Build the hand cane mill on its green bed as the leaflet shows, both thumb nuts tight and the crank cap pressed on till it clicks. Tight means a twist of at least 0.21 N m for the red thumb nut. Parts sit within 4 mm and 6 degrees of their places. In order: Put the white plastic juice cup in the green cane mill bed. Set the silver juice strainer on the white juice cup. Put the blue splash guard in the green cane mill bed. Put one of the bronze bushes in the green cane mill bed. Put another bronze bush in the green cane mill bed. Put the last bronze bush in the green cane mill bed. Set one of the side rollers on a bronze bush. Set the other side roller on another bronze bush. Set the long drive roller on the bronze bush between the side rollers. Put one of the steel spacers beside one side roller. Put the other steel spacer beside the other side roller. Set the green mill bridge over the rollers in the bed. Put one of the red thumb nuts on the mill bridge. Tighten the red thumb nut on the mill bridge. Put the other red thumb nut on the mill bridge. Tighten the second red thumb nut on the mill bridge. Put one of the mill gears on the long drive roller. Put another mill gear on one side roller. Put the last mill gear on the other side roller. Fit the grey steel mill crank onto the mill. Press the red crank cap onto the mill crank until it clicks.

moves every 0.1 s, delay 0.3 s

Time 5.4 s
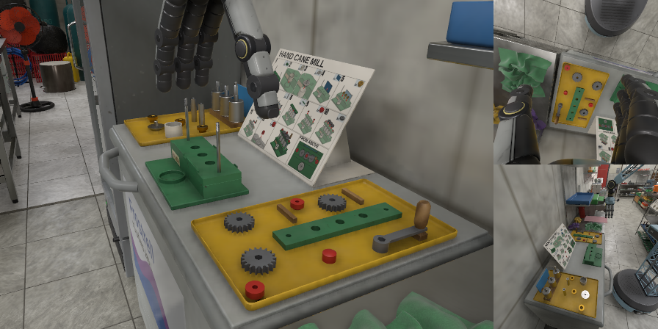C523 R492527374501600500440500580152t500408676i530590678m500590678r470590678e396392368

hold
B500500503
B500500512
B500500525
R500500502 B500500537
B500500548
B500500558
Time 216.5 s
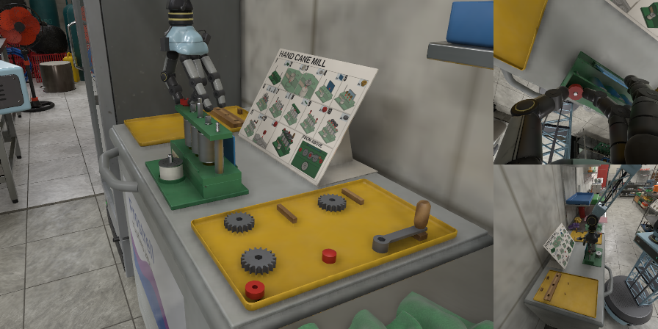C523 R462563505500600500580500439022t500476675i530595676m500521677r470606672e402398482

Rt500499500m500500501
Rm500501500
R501500501500500500500
Rt500499499m500500499
R500500500500497500500t500497499m500502499
R500499500500486500500t500494500i500510495m500506500r500507495
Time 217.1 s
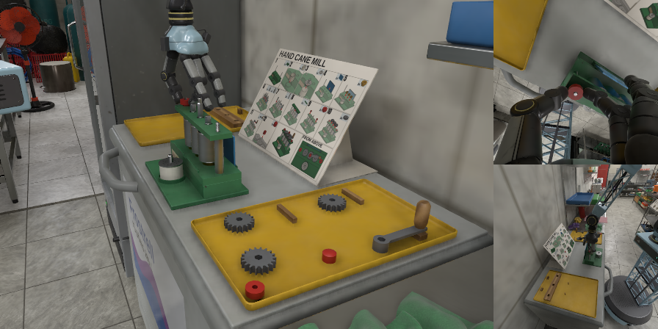C523 R462562505500600500580500439026t500474676i530595676m500523678r470605672e402398482

R500498500500473500500i500519489m500507500
R500498500500460500500t500497501i500520488m500504501r500514490
R500499501500451500500i500518488r500511491
R500499501501448501500i500511492
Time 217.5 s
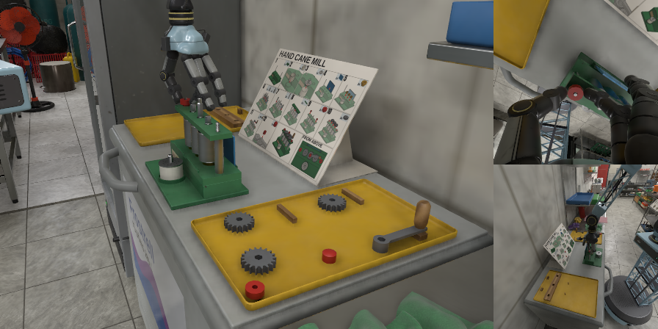C523 R462562505500600500587500451034t500470675i530600674m500527677r470607671e402397480

R500499500501448501500i500507494r500505496
R500500500500448500500r500506495
R500500500500448500500i500503498r500506496
R499500501500449501500r500505496
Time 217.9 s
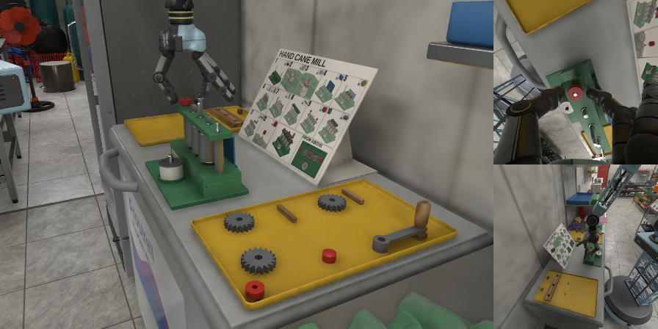C523 R462562506500600500598500519038t500468676i530621660m500530678r470614666e407396473

R500500500501449501500r500505496
R500500499501449500500r500506494
R499500500500448500500
R499500500500448500500r500504496
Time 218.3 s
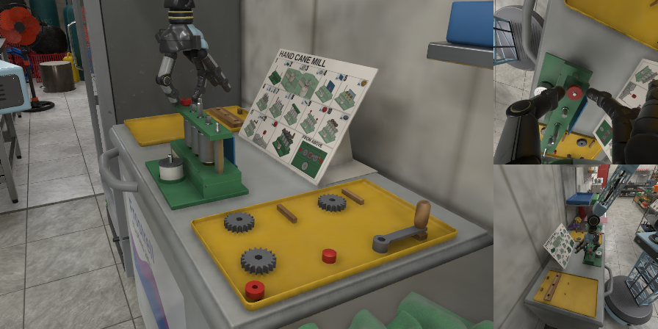C523 R462562506500600500557500582038t500468676i530625657m500530678r470619662e411396466

R500500500500449501500
R500500499501449501500r500505496
R500500500501449500500r500505496
R500500500501449500500
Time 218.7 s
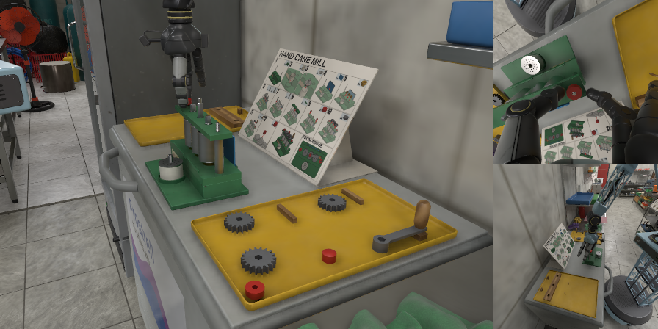C523 R462562506500600500484500599038t500468676i530625657m500530678r470620661e416397459

R499500500500448500500r500501499
R500500499500448500500r500501499
R500500499500448500500
R500501499500448501500
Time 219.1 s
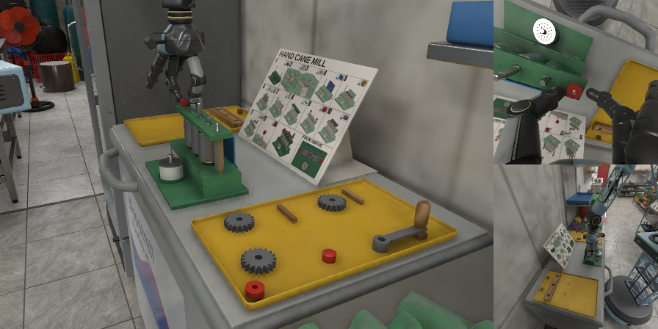C523 R461562506500600500420500561038t500468676i530625657m500530678r470624658e421399452

R500502499500452501500e518509478
R500502500501462500500
R500501500501475500500
R500500500500488500500
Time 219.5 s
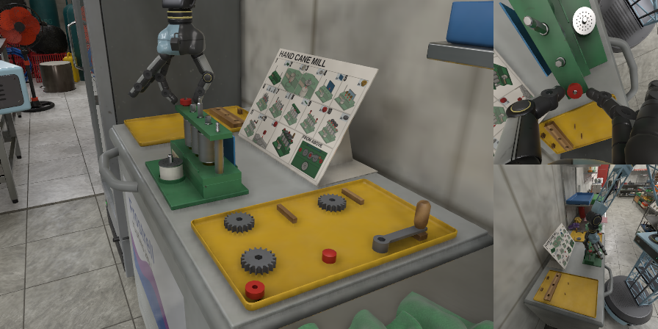C523 R461562505500600499401500488038t500468676i530625657m500530678r470623658e428402443

R500500500
hold
hold
Rt500503500m500497500
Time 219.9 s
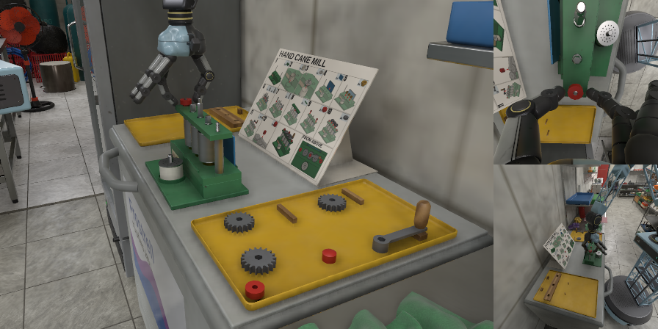C523 R462563505500600500410500457038t500468676i530625657m500530678r470623658e430403440

Rt500506500m500493500
Rt500509500m500490500
R500500500500502500500t500511500m500489500
R499500500500513500500t500503499m500495498r500501499
R499500500500525500500t500509496i500496504m500484493r500498502
